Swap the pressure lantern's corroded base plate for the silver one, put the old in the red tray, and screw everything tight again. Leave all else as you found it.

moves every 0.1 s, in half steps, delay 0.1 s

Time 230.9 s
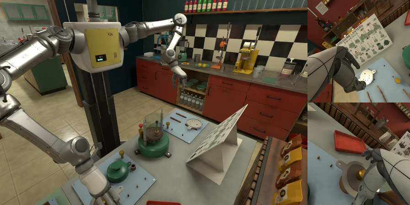C529 R451650331502600498574497433104t507474626i528636617m506636619r483634616e368541357 L543599480500600500426500567025t514478634i516420635m507453580r489457571e548501569

R512414526i498500501m500498502r504500500e510422487
R525428552501500502500i499499502m500497502r502498501e518440491
R536448573502500503500i499498503m500498502r501498502e528462494
R543462585i500497502r501498503e544476494
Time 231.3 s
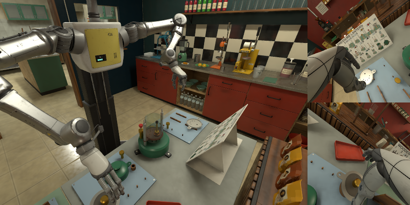C529 R455633339502600498574497433104t506469623i525637617m506633621r488635616e368526355 L543599480500600500426500567025t514478634i516420635m507453580r489457571e548501569

R548468592502500503500i500497502r501498502
R548470592i500497502
R545470591502498503500i500497502
R544468590i500498502e568492500
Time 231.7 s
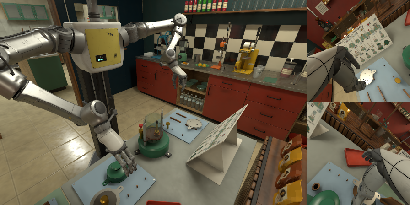C529 R465626358501600499574499433104t506469622i525633620m506632622r489633618e377522354 L543599480500600500426500567025t514478634i516420635m507453580r489457571e548501569

R547468590501500502500
R547470590502500503500
R544470590e579496510
R547468590e581494513
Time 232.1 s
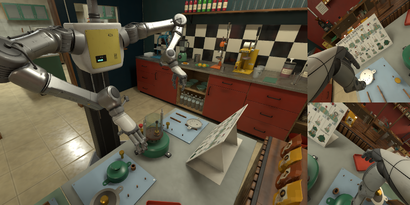C529 R476620378499600501574501433104t506469622i525632622m506632622r489633618e391521354 L543599480500600500426500567025t514478634i516420635m507453580r489457571e548501569

R546470589501500502500e585494518
R544472590502500503500
R544468590
R544468590501500502500e586496532
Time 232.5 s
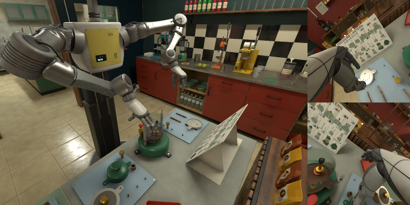C529 R487612400498600502574503433104t506469622i525632622m506632622r489633618e413521360 L543599480500600500426500567025t514478634i516420635m507453580r489457571e548501569

R546468589501500502500e586488537
R544474587502498503500e582492541
R538492579e572506541
R531514567e561524539
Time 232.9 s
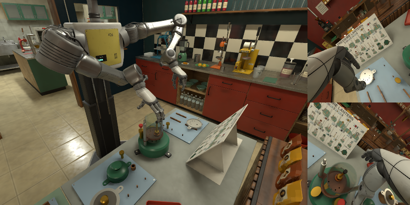C529 R497607417496600503574505433104t506469622i525632622m506632622r489633618e428519366 L543599480500600500426500567025t514478634i516420635m507453580r489457571e548501569

R517542538e536542528
R503558510502500499500e515546516
R496552498
R496534498
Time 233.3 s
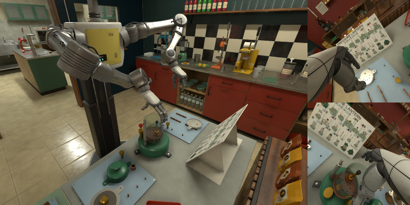C529 R500617424496600503574505433104t506469622i525632622m506632622r489633618e437527373 L543599480500600500426500567025t514478634i516420635m507453580r489457571e548501569

R496516501 L496498501
hold
R497498500
hold
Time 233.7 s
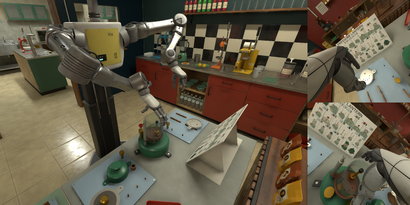C529 R500621424496600503574505433104t506469622i525632622m506632622r489633618e437531373 L543599480500600500426500567025t514478634i516420635m507453580r489457571e548501569

Rt500502502i501498502m500498502r498498502
Rt501511506i502498502m501498502r499497503
Rt501507504i503494503m501496502r499494503
Rt501508504i504494503m502498502r499494503
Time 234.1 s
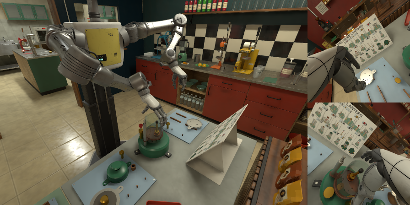C529 R500621424496600504574505433104t507474626i527630624m506631624r488630620e436531373 L543599480500600500426500567025t514478634i516420635m507453580r489457571e548501569

Rt502515506i503493503m502495502r497494503
Rt502515506i503493503m500494502r496494503
Rt502515506i503493503m497494502r497493502
Rt502516504i502493502m496494502r497493502
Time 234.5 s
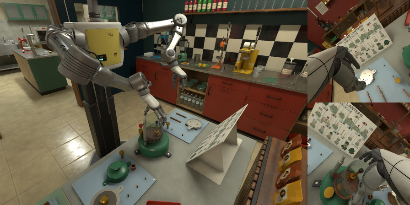C529 R500621424496600504574505433104t509490633i531621627m508625626r484623624e437531373 L543599480500600500426500567025t514478634i516420635m507453580r489457571e548501569

Rt502516503i500493502m497494501r497493502
Rt502516503i499494502m499494501r497493502
Rt502516502i499494502m500494501r497493502
Rt503516501i499494501m500494501r499493501
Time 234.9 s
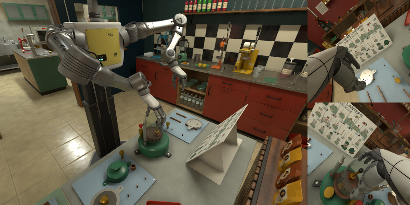C529 R500621424496600504574505433098t511503636i532614630m504619628r481614626e436531373 L543599480500600500426500567025t514478634i516420635m507453580r489457571e548501569

Rt502516501i499494501r499493501
R497496500m500493501 Lt500498500i500502500
R497476500r500493501 Lt501495500i500505500
R497452500
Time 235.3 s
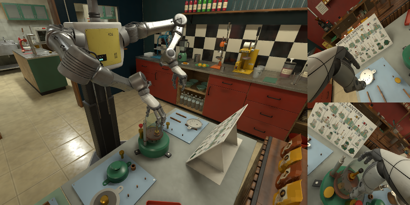C529 R500620424496600504574505433096t511504636i532614630m504619628r479611627e436530373 L543599480500600500426500567024t514477634i516421635m507453580r489457571e548501569

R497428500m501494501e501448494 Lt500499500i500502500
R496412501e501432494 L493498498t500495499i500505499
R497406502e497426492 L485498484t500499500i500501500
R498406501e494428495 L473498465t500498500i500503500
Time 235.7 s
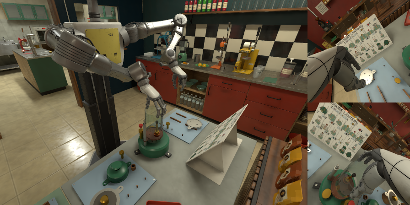C529 R500604424496600504574505433096t511504636i532612630m504619628r478610627e436520371 L542599479500600500426500567017t515472634i516426635m507453580r489457571e548501568

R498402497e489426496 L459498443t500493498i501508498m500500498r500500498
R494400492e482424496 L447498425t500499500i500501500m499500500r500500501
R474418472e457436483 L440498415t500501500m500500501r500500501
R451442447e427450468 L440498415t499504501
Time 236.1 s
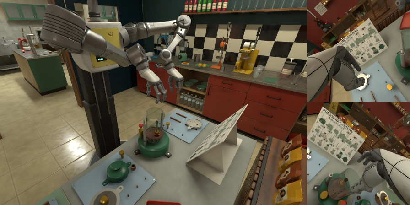C529 R499583423497600504574505433078t513517637i531609631m505613629r479605627e433504370 L533599466499600500426499567011t515469633i517430635m507453579r489457571e553503553

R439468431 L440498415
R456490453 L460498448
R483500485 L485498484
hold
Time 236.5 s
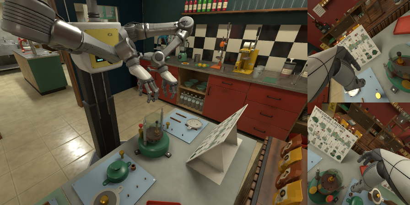C529 R490578411497600504574505433076t513519637i531608631m505613629r479605628e417497363 L523599451500600501426499567016t515472634i517427635m507453580r489457572e554507531

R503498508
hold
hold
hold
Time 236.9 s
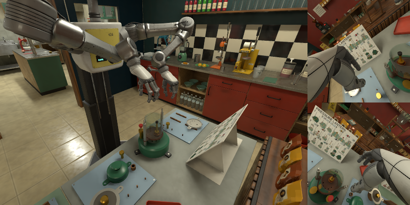C529 R490578412496600503574505433076t513519637i531608631m505613629r479605628e417497363 L524599453500600500426500567016t515472634i517427635m507453580r489457572e554507531

R503516508t496472496i495502504m502498507r508504504 L508498517
R512534519t495469495i494504504m502502506r506511503 L526498540
R519544528t496470493i495509500m501505502r506513500 L540498562
R522548531t498482492i498510495m500509496r504513495 L545498571e492484587
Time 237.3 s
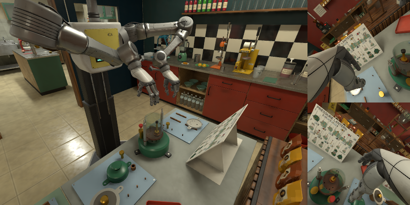C529 R492583414496600504574505433104t509493634i526613634m507614634r485613631e420500364 L528599457500600500426500567016t515472634i517427635m507453580r489457572e554507537

R522550529t498487493i500511493m500511493r503511493 L538498559
R520550525t499490495i500509494m500509494r502509494 L525496539
R513550520e532542516 L511498517
R512550516e528538514
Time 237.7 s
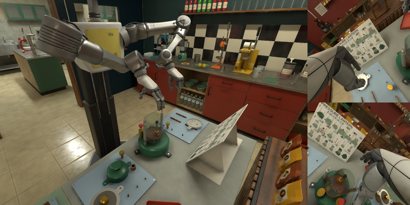C529 R497594420496600503574505433104t507477626i525625627m506626627r489626623e429510367 L536599469500600500426500567016t515472634i517427635m507453580r489457572e553504554

R508550514e524538514
R505546509
R501544504
R497542502
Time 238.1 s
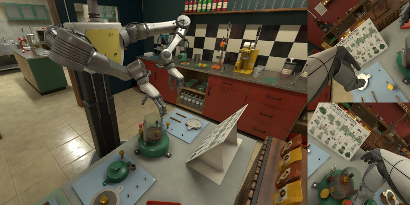C529 R500605423496600504574505433104t507476626i525626626m506627627r489627623e434518370 L536599469500600500426500567016t515472634i517427635m507453580r489457572e552504555

R496542501
R497540500
R497536500e501528504
R497534500e502524506
